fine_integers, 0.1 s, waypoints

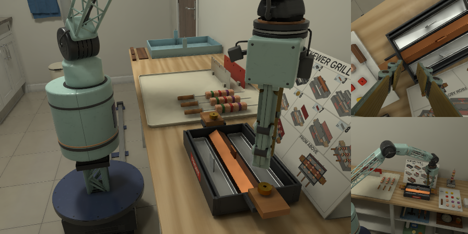R 465 -850 142, 0 0 -100, 63 78 0, 40. Base. Camera 189 -1305 482, 17 88 -45, 98 -21 -3
46511,-84979,14197,10523,29583,-58,4006,0,0,0

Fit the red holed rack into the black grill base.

49814,-76133,14875,6946,30660,-11,4006,52,-31,-3
